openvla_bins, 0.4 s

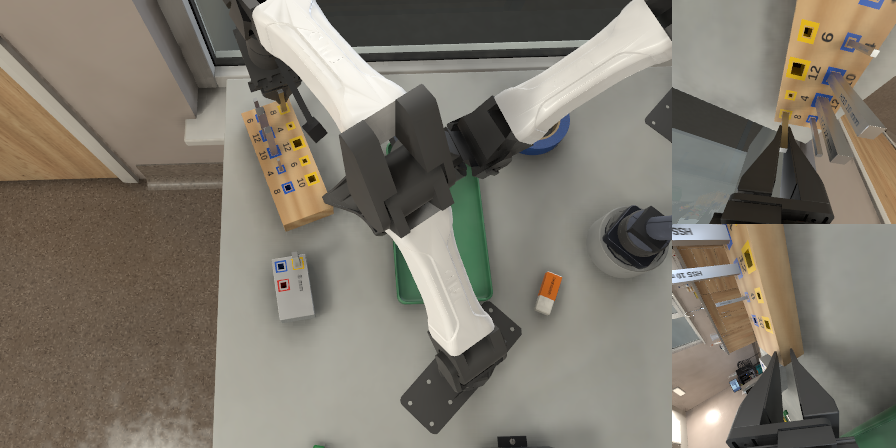R -4 -41 824, -76 45 48, 55 4 84, 16. L -83 -193 834, -8 4 100, -93 35 -9, 7. Camera 812, -1 -29 -96

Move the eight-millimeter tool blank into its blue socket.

128 128 128 128 128 128 54 129 122 106 131 126 129 0
